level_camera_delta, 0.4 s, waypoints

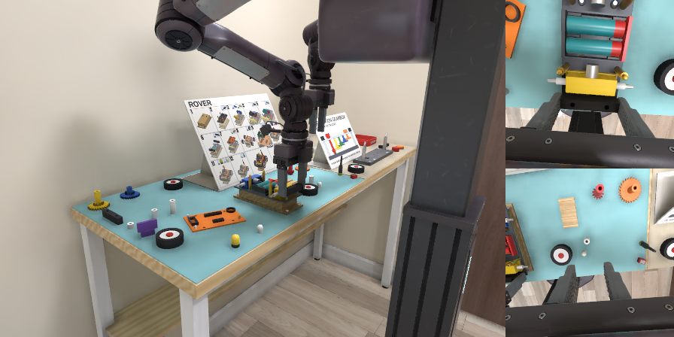R 202 182 1024, 0 100 0, 67 0 75, 38. L 106 301 815, 0 100 0, 66 0 75, 75. Base. Camera 364, 0 29 96, 100 -1 0

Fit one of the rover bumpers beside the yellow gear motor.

R500500500500500500499 L500510500500500500489 B500500500
